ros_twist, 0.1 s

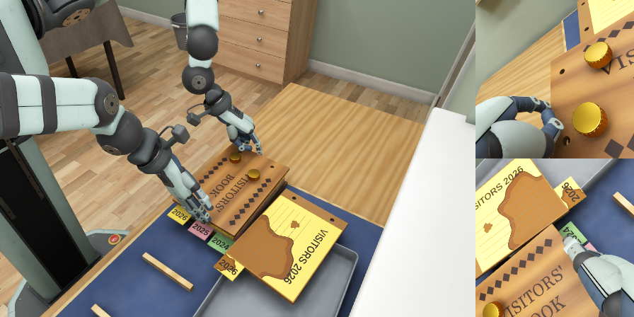R 431 190 134, 23 89 -40, 32 -45 -83, 26, tips 46 87 62, 22 121 81, 4 129 85, -15 122 82. L 393 349 64, 0 -8 -100, -88 -48 4, 0, tips 28 -66 79, 24 -91 102, 4 -34 54, -8 -31 49. Base. Camera 717 -154 595, -40 61 -68, 84 55 1

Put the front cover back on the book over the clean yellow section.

right_twist: {linear: {x: -0.007, y: -0.002, z: -0.009}, angular: {x: 0.00, y: 0.00, z: 0.00}}
right_gripper: {position: 0.010}
right_thumb: {thumb_x: 0.000, thumb_y: 0.000, thumb_z: 0.000}
right_index: {index_x: 0.000, index_y: 0.000, index_z: 0.000}
right_middle: {middle_x: 0.000, middle_y: 0.000, middle_z: 0.000}
right_ring: {ring_x: 0.000, ring_y: 0.000, ring_z: 0.000}
left_twist: {linear: {x: -0.006, y: 0.001, z: -0.006}, angular: {x: 0.00, y: 0.00, z: 0.00}}
left_gripper: {position: 0.000}
left_thumb: {thumb_x: 0.000, thumb_y: 0.000, thumb_z: 0.000}
left_index: {index_x: 0.000, index_y: 0.000, index_z: 0.000}
left_middle: {middle_x: 0.000, middle_y: 0.000, middle_z: 0.000}
left_ring: {ring_x: 0.000, ring_y: 0.000, ring_z: 0.000}
cmd_vel: {linear: {x: 0.000, y: 0.000}, angular: {z: 0.00}}
